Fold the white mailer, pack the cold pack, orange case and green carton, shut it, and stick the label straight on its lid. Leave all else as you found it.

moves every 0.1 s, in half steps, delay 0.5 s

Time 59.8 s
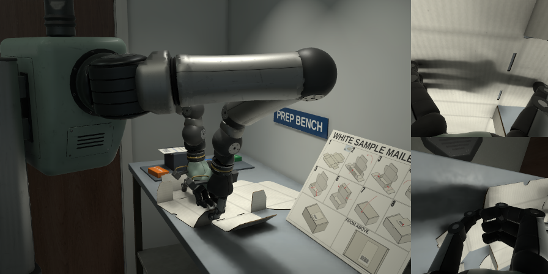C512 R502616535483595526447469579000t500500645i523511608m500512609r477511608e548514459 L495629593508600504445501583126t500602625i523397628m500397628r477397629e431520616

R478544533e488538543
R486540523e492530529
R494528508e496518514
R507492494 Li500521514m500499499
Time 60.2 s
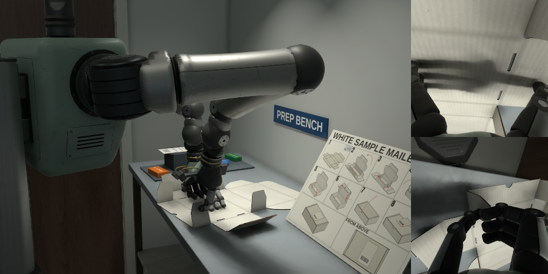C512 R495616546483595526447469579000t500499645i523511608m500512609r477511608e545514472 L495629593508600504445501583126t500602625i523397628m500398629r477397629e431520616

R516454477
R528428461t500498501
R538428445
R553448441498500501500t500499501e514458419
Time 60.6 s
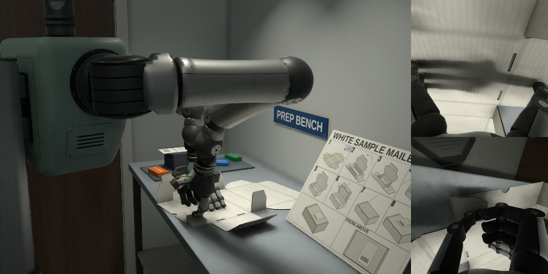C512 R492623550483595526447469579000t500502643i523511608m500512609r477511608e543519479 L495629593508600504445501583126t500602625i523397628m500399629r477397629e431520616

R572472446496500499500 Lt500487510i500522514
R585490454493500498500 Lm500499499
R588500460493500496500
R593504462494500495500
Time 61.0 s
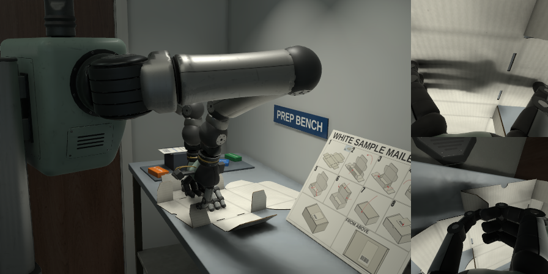C512 R499610541483595526447469579000t500500645i523511608m500512609r477511608e546512467 L495629593508600504445501583126t500602625i523397628m500398629r477397629e431520616

R593506462494500495500e499492454
R591506461493500496500e497490468
R591506463493500496500e498494471
R576518469495500497500e499502482
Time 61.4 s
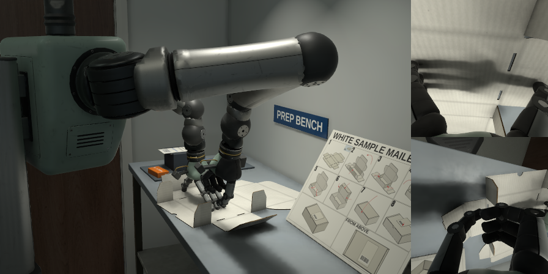C512 R514607532485596523447473580000t500500645i523511608m500512609r477511608e548507451 L495629593508600504445501583126t500602625i523397628m500398629r477397629e431520616

R545540483497500497500e502516499 Li500522514
R519560494
R504568501
R499556502
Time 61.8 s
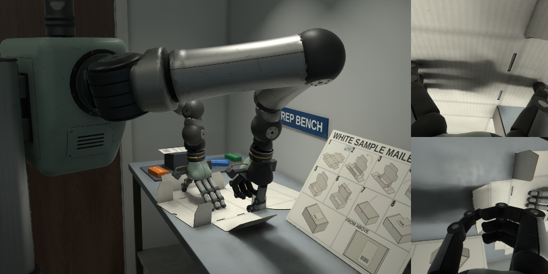C512 R535609523488597519446478581000t500500645i523511608m500512609r477511608e547506442 L495629593508600504445501583126t500602625i523397628m500398629r477397629e431520616

R499530502
hold
hold
hold
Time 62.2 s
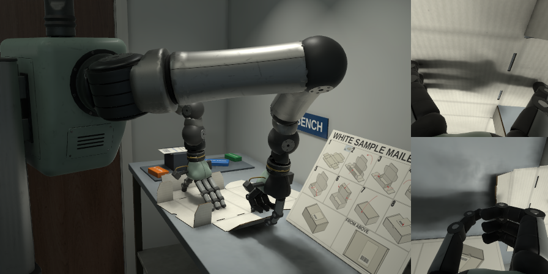C512 R541620520489598517446479581000t500500645i523511608m500512609r477511608e548511443 L495629593508600504445501583126t500602625i523397628m500398629r477397629e431520616

R493498512
R486496523
R481496528
R481492528
R478476533
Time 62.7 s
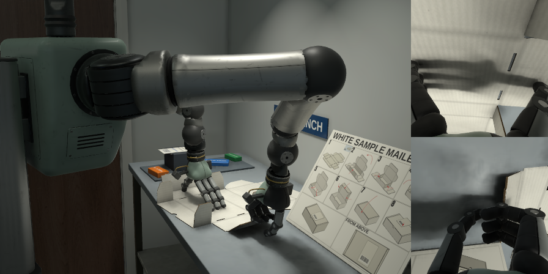C512 R541624520489598517446479581000t500500645i523511608m500512609r477511608e548514444 L495629593508600504445501583126t500602625i523397628m500398629r477397629e431520616

R476460538e496476535 Lt500487510
R472460541
R471470542
R468484547
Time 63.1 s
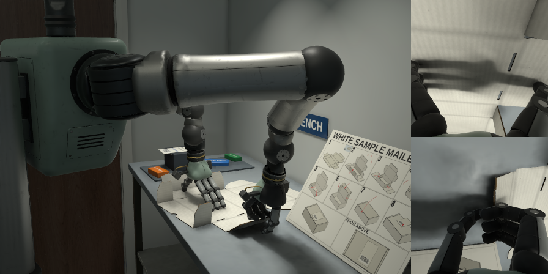C512 R537623525489598517446480582000t500500645i523511608m500512609r477511608e548514449 L495629593508600504445501583126t500602625i523397628m500398629r477397629e431520616

R466498549t500501499 Li500523514
R466512549t500502499
R471522544 Lm500498498
R483520528
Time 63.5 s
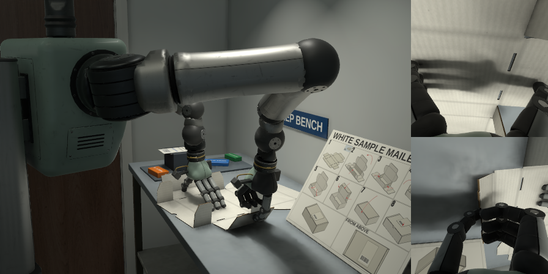C512 R533616533489598517446480582000t500499645i523511608m500512609r477511608e548509456 L495629593508600504445501583126t500602625i523397628m500398629r477397629e431520616

R496508507t500503498 Li500522514
R513482486t500503499e503482480
R523460466t500503499
R531452456
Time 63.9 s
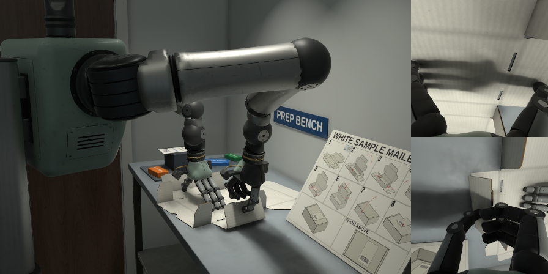C512 R526616542489598517446480582000t500498646i523511608m500512609r477511608e546511466 L495629593508600504445501583126t500603625i523398629m500398629r477397629e431520616

R532450451
R529442458
R522440469t500499500
R512462484
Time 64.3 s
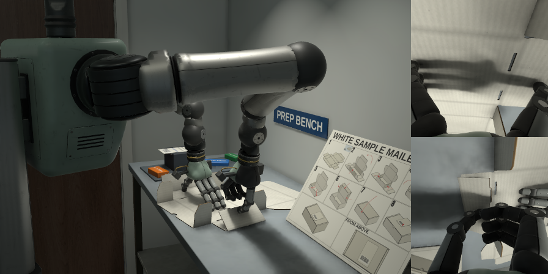C512 R526614542489598517446480582000t500500645i523511608m500512609r477511608e547509463 L495629593508600504445501583126t500603625i523398628m500398629r477397629e431520616

Lt500487511
R501500502t500499501
hold
Rt500499501i500500501r500500501 Lt500487510
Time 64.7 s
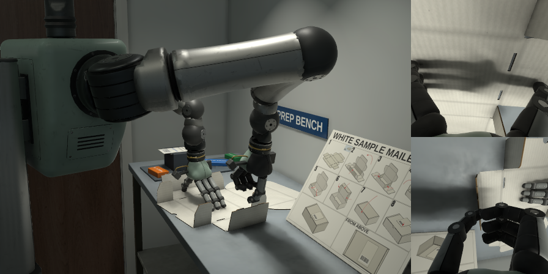C512 R532603533489598518446479581000t500502644i523511608m500512609r477511608e547503451 L495629593508600504445501583126t500603625i523398628m500398629r477397629e431520616

Rt500489504i500504512m500503511r500504511
Rt500465508i500520531m500519530r500520531
Rt500445505i500546537m500546537r500546537 Lt500488509
Rt500437497i500556525m500555525r500555525
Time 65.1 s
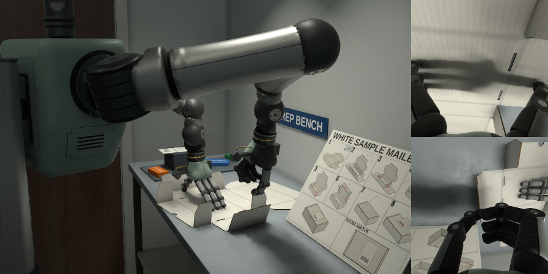C512 R533599531489598517446479581000t500500645i523511608m500512609r477511608e547502450 L495629593508600504445501583126t500602626i523398628m500398629r477397629e431520616

Rt500452493i500540509m500539509r500540509
Rt500470492r500518500 Lm500497498
Ri500508498m500509498r500509498 Lt500488508
Li500521514m500499499
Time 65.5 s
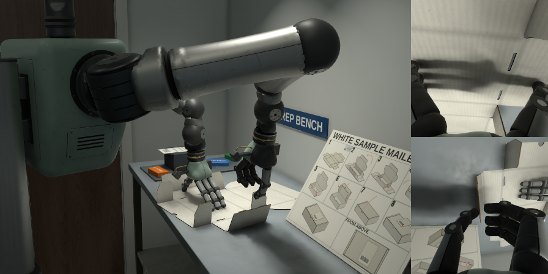C512 R533599531489598517446479582039t500474653i523530639m500530639r477530639e547502450 L495629593508600504445501583126t500602626i523398628m500398629r477397629e431520616

R499502498501500502500t500499499i500500499m500500499r500500499 Lm500502501
R496512487511500509500t500504500i500495500m500494500r500495500e502512464 Li500522514m500502502
R493522475521500515500t500507499i500492500m500491500r500491500
R492526467526500517500t500510499i500490500m500490500r500490500 Lm500502501
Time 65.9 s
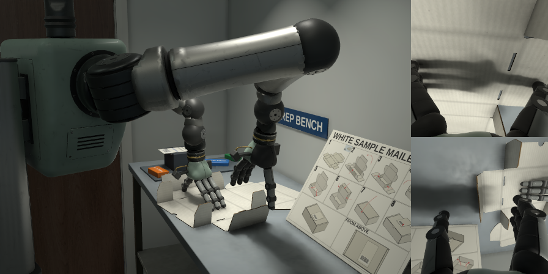C512 R533599531489598517446479582126t500426646i523571647m500572647r477572647e547502450 L495629593508600504445501583126t500602625i523398628m500395626r477397629e431520616

R493524469526500517500t500510499i500490499m500490499r500490499 Lt500489509
R495514483516500512500t500508500i500489500m500490500r500490500 Lm500502501
R497506497506500505500t500507500i500489500m500490500r500489500
Rt500507500i500489500m500489500r500489500 Lt500488509i500522514
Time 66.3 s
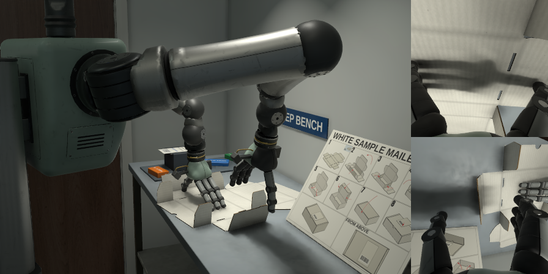C512 R532602529483595525447470580119t500430646i523567647m500567647r477567647e547505442 L495629593508600504445501583126t500602625i523397628m500396628r477397629e431520616

Rt500507500i500489500m500488500r500488500
Rt500508500i500489500m500489500r500489500
Rt500509499i500489500m500489500r500488500
Rt500509499i500488500m500489500r500488500 Li500521514
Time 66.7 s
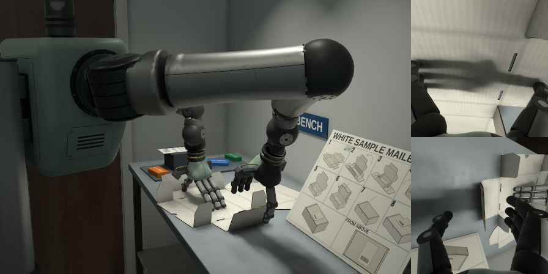C512 R531605524475590536451456575097t500440645i523554647m500554647r477554647e546511429 L495629592508600503445502583126t500603624i523398629m500398629r477397629e431520616

Rt500510500i500488500m500488500r500488500
Rt500510500i500488500m500488500r500488500
Rt500510500i500488500m500488500r500489500
Rt500510500i500495500m500495500r500495500 Lm500500499
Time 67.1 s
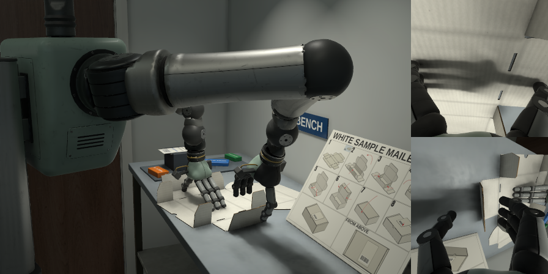C512 R531605525475590536451456575075t500448645i523541647m500541647r477541647e546511429 L495629592508600503445502583126t500603624i523398629m500398629r477397629e431520616

Rt500511500i500495500m500495500r500495500
Rt500512500
Rt500512500r500498500 Lm500499499
Rt500503499i500497499m500497499r500497499
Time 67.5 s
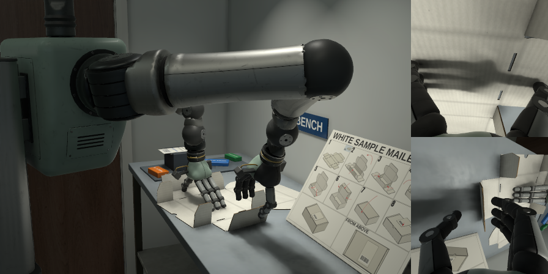C512 R531605525475590536451456575051t500458645i523527647m500527647r477527647e546511429 L495629593508600504445501583126t500603625i523398628m500398629r477397629e431520616

Rt500511497i500493498m500493498r500494498 Lm500498499
Rt500503500i500501500m500501500r500501500
Rt500503499i500499500m500499500r500499500
Rt500500501i500503501m500503501r500503501
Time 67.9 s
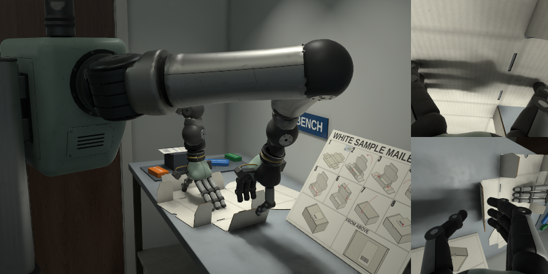C512 R531605525475590536451456575033t500472645i523522647m500522647r477522647e546511429 L495629593508600504445501583126t500603625i523398628m500398629r477397629e431520616

Lt500488510
Lm500501501
Lm500502501
Ri500501500 Lt500488509i500523515
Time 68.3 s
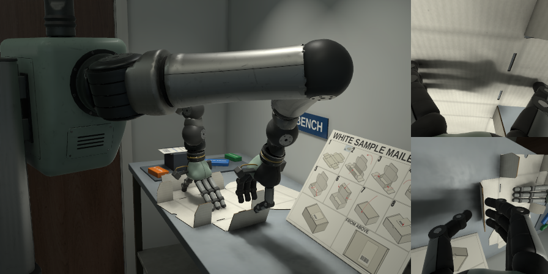C512 R531605525475590536451456575027t500476644i523521646m500521646r477521646e546511429 L495629593508600504445501583126t500602625i523397628m500396628r477397629e431520616

hold
R497504505498500499500 Lm500502501
R484530525487500491500 Lt500489509
R472554546479500485500
R474548541484500488500
R487528520492500494500 Lt500488509
R497514505
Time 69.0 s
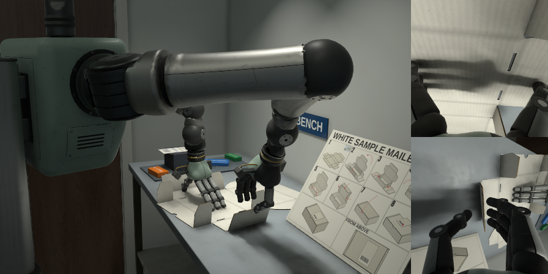C512 R531606525477591535450458576027t500476645i523522647m500521647r477522646e546511430 L495629593508600504445501583126t500602625i523397628m500398629r477397629e431520616

R499512502t500501500i500498500m500498500r500499500 Lm500500499
Rt500505500i500495500m500495500r500495500
R499502504 Lm500499499
Ri500495500m500495500r500495500
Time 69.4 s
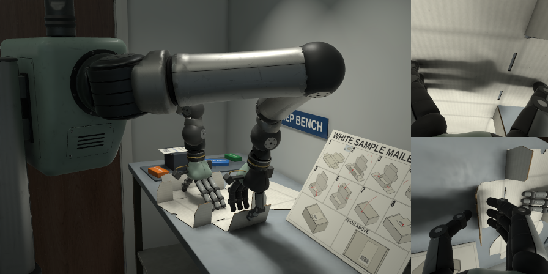C512 R527614531483595525448469579027t500476645i523522647m500521647r477522646e548512447 L495629593508600504445501583126t500603625i523398628m500398629r477397629e432520616

Rt500504500i500495500m500495500r500495500
Rt500504500i500495500m500495500r500495500 Lm500499499
Rt500504500i500495500m500495500r500495500
Rt500504500i500495500m500495500r500495500
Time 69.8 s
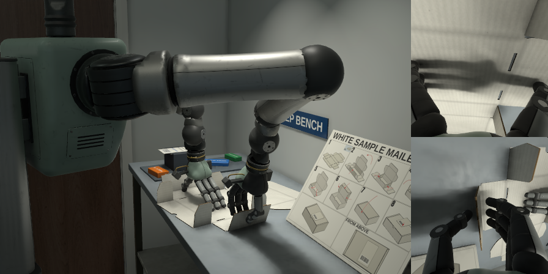C512 R526616532483595525447469579021t500479645i523518647m500518647r477518647e548513448 L495629593508600504445501583126t500603625i523398628m500399629r477397629e431520616

Rt500504500i500495500m500495500r500495500 Lt500489509m500499499
Rt500504500i500495500m500495500r500495500 Lt500489508
Rt500504500i500495500m500495500r500495500
Rt500504500i500495500m500496500r500495500
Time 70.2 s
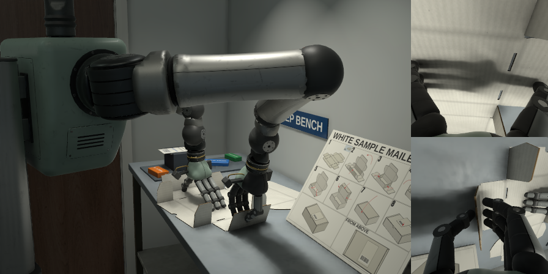C512 R526616532483595525447469579011t500483645i523513647m500512647r477513647e548513448 L495629593508600504445501583126t500602625i523398628m500398629r477397629e431520616

R497498503497500497500t500501500i500499500m500499500r500499500
R489490514477500486500t500508496i500496498m500496498r500496498e493470577
R483480526457500473500t500517491i500492495m500491495r500492495
R477472536446500466500t500522488i500489494m500488494r500489494
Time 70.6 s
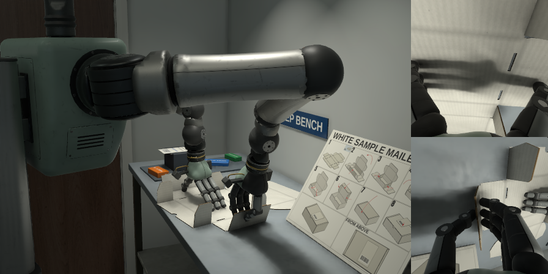C512 R526616532483595525447469579002t500487645i523507647m500507647r477507647e548513448 L495629593508600504445501583126t500602625i523398628m500398629r477397629e431520616

R476468538448500463500r500490495
R473466537463502473500
R473464537482502487500e441464590 Lm500499499
R479464529r500489495e454452551
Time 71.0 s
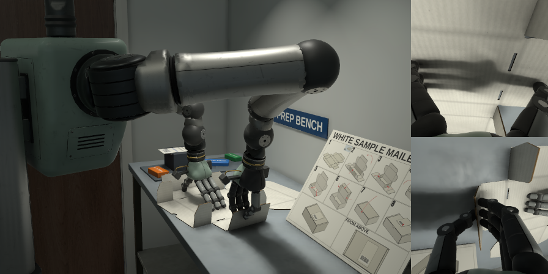C512 R525614534492599510445487583000t500489644i523505646m500505646r477505646e546508463 L495629593508600503445502583126t500603625i523398628m500398629r477397629e431520616

R483464522e465452529
R481470526e465462529
R473478537t500517491i500491496m500490495r500490495e464476533
R479488527t500507497i500496498m500496498r500496498
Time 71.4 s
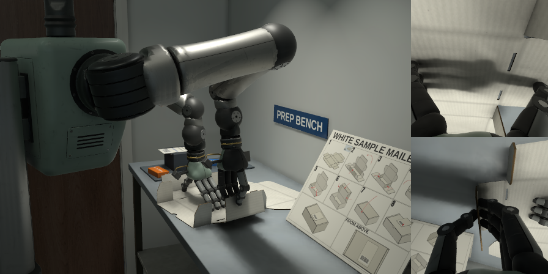C512 R520607541511598483446520582000t500490644i523505646m500505646r477505646e533500493 L495629593508600504445501583126t500602625i523397628m500398628r477397629e432520616

R489496512t500499500i500501500m500501500r500501500
hold
R498500499t500499500
Ri500501500m500501500r500501500
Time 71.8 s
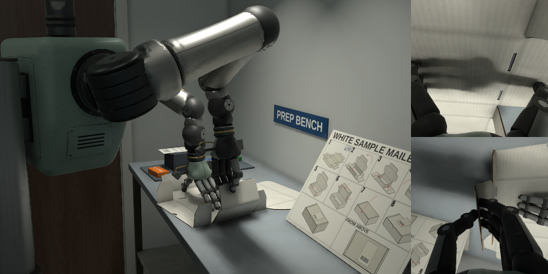C512 R516601548512598483446521582000t500490644i523505646m500505646r477506646e526491500 L495629593508600504445501583126t500602625i523397628m500397628r477397629e431520616

Rt500498500i500502500m500502500r500502500 Lt500490509
Rt500494500i500507500m500507500r500507500
Rt500488500i500511500m500512500r500511500 Li500523515
Rt500483500i500514500m500514500r500513500
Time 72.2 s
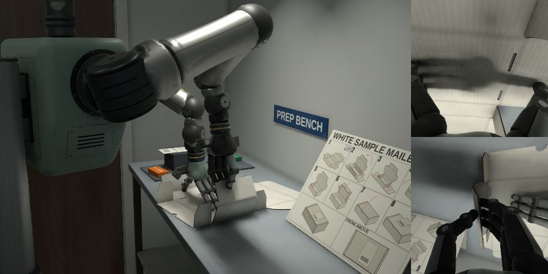C512 R515600549511598483446521582001t500488644i523507646m500507647r477507646e524491501 L495629593508600504445501583126t500602625i523397628m500397628r477397629e431520616

Rt500483499i500511500m500511500r500511500 Lt500490508
Rt500492500
R502498499t500499500
R504468491t500503501 Lt500490507i500524515
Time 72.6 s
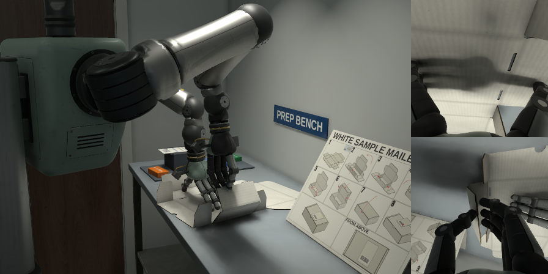C512 R514600549511598483446520582013t500483644i523513646m500513647r477513646e525491501 L495629593508600504445501583126t500602625i523397628m500397628r477397629e431520616

R500436479503498497500t500504500 Lm500500499
R475458470514498492500t500504500
R439512464524498489500t500503500
R421546465530496487500e511512495 Lt500490508i500523515
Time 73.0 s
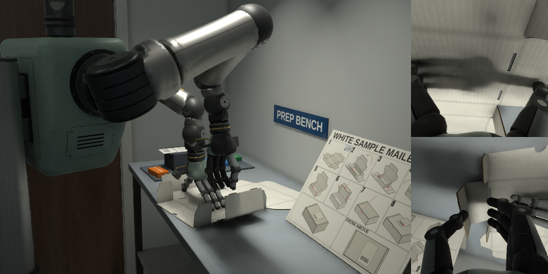C512 R515600549511598483446520582036t500469644i523523646m500523647r477523646e525491501 L495629593508600504445501583126t500602626i523397628m500397628r477397629e432520616

R420554467530496487500t500500501m500499500r500499500e499520517 Lm500498498
R441566478521498492500t500501500e493538533
R471580492510498497500t500505499i500498500m500497500r500497500e499552534 Lm500497498
R492570500t500503500r500498500
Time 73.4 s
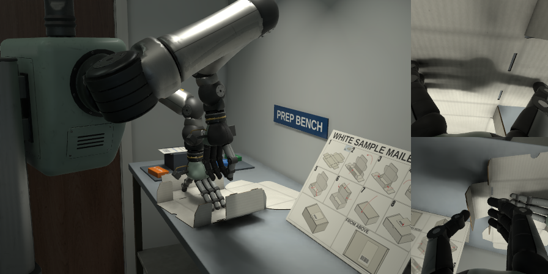C512 R509594543517598493446515583033t500473645i523523646m500524647r477524646e528486493 L495629592508600504445502583126t500603625i523398629m500399629r477397629e431520616

R499544504t500505500i500496500m500495500r500495500 Lm500498498
R501520502t500504500i500496500m500495500r500495500
R500506500t500504500i500496500m500495500 Lm500501501
Rt500504500i500496500m500495500r500495500
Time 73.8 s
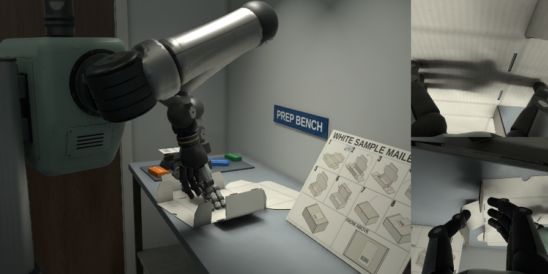C512 R496610539523597509445506583028t500476645i523523646m500522647r477522646e527493499 L495629593508600504445501583126t500603625i523397628m500397628r477397629e431520616

Rt500504500i500496500m500495500r500495500 Lm500501501
Rt500504500i500496500m500495500r500495500
Rt500504500i500496500m500495500r500495500 Lm500502501
Rt500504500i500496500m500495500r500495500
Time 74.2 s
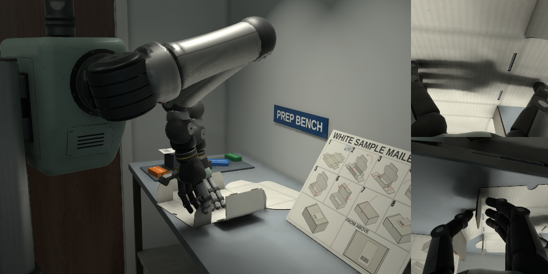C512 R496614539523597509445506583019t500480645i523518646m500517647r477517646e527498502 L495629593508600504445501583126t500603625i523397628m500396628r477397629e431520616

Rt500504500i500496500m500495500r500495500 Lm500502501
Rt500504500i500496500m500494500r500495500
Rt500504500i500496500r500495500
Rt500504500i500496500
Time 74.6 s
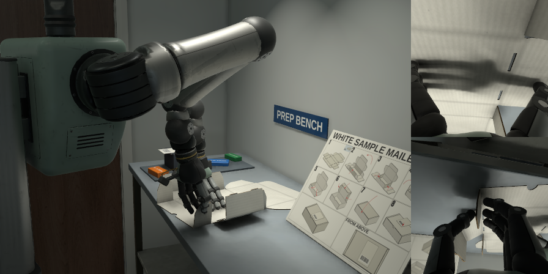C512 R496614539523597509445506583009t500484645i523514646m500511647r477512647e527498501 L495629593508600504445501583126t500603625i523397628m500397628r477397629e431520616

Rt500499500i500496500m500499499
Ri500495500r500499500
Rt500507497i500498499m500495498r500496498
Rt500516493i500495497m500491497r500492496 Lt500490509
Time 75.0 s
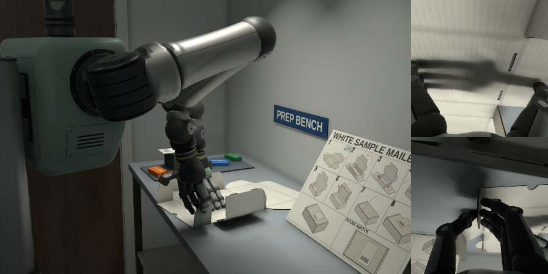C512 R496614539523597509445506583001t500488645i523509646m500506647r477506647e527498501 L495629593508600504445501583126t500603625i523397628m500398629r477397629e431520616

Rt500524488i500492495m500487494r500488494 Lm500500499
R513494509497500505500i500491495m500487494
R531486520495502512500 Li500524515m500499499
R544486529492502515500r500488494 Lt500490508
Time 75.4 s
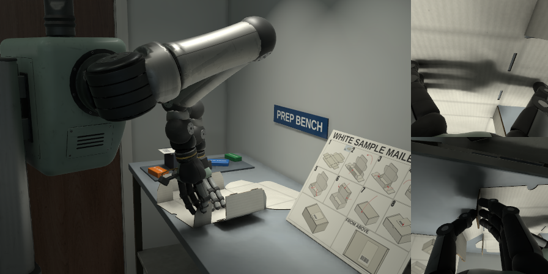C512 R496614539523597509445506583000t500488645i523506646m500505647r477505647e527498501 L495629593508600504445501583126t500603625i523397628m500398629r477397629e431520616

R551490531491502513500m500486494r500487494
R551500533491502511500i500494498 Lt500490507
R552510535491502513500 Lm500498499
R551522533491500513500e503518503
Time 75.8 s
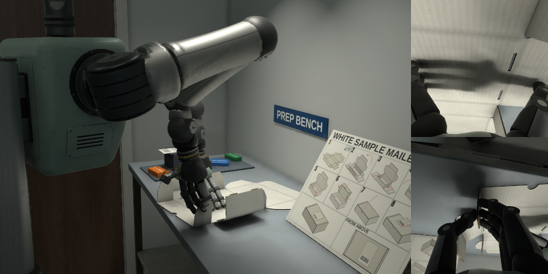C512 R499612542517598506445505583000t500490644i523505644m500505647r477505647e529497498 L495629593508600504444501583126t500602626i523398629m500399629r477397629e432520616

R546534528491500513500e498524513 Li500523515
R538544522493502510500 Lm500501501
R530550516493502510500t500517491i500494498m500488494r500489494
R517540508t500507497i500498500m500495498r500497499 Lm500502501
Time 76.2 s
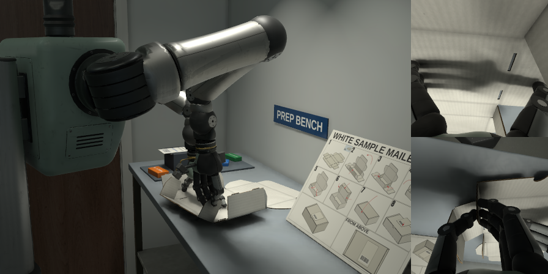C512 R506611547508600499445505583000t500490644i523505644m500505647r477506647e532499494 L495629593508600504444501583126t500602625i523398629m500397628r477397629e432520616

R504524501t500499500i500501500m500499500r500502501
Rm500499500r500507503
Rt500498500m500499499 Lm500502501
Ri500500499m500500499r500506501
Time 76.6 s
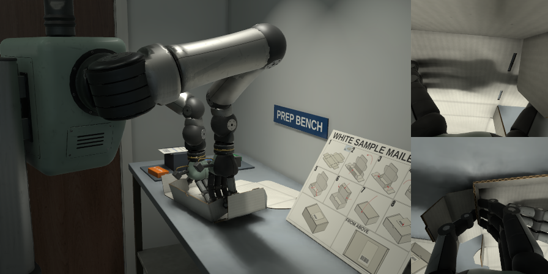C512 R515617552498600493445505584000t500491644i523505644m500505647r477503646e532504497 L495629593508600504444501583126t500602625i523397628m500396628r477397629e432520616

Rt500497500i500502499m500501499r500507501
Rt500493501i500507501m500507500r500509501
Rt500490501i500512502m500512500r500513501
Rt500490501i500513502m500512500r500513500
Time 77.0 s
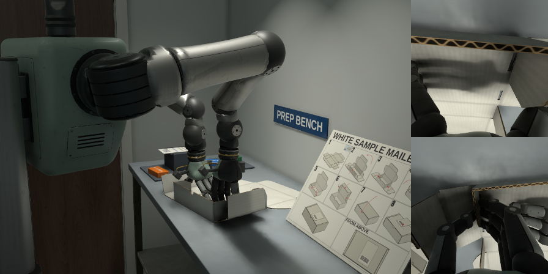C512 R515620553498600492445505584001t500489644i523507645m500507647r477502645e531506498 L495629593508600504444501583126t500602625i523397628m500398628r477397629e431520616

Ri500508501
Rt500497500
R502500499r500501500 Lm500500499
R515488510504502491500t500497500i500504500m500504500r500503500
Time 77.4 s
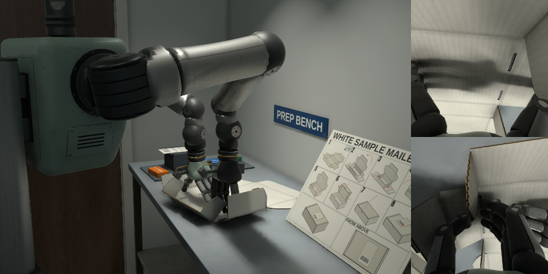C512 R515620552498600492445505583012t500483645i523513645m500513647r477512647e531506498 L495629593508600504444501583126t500602625i523397628m500398629r477397629e431520616

R534474523510504476500t500494500i500506500m500507500r500506500 Lm500499499
R542466529513506467500m500506500
R544466531515506466500t500499500i500501500m500501500r500501500
R552474535510502483500t500500499m500499500r500499500 Lm500499499
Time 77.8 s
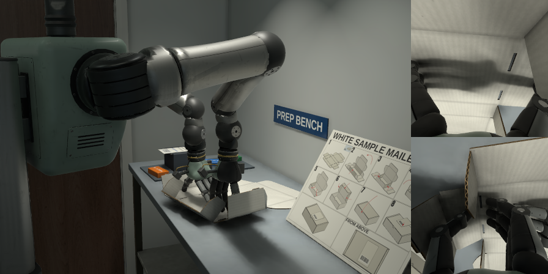C512 R515620552498600492445505583025t500477645i523520646m500520646r477521647e531506498 L495629593508600504444501583126t500602625i523397628m500399629r477397629e431520616

R558488535499498504500t500501500i500499500m500499500r500499500e494502508 Li500524516
R562500534492494521500e492514515
R555506530488492529500m500499500r500499500e488534524
R543510527488496529500t500504500i500496500m500496500r500496500e480548537
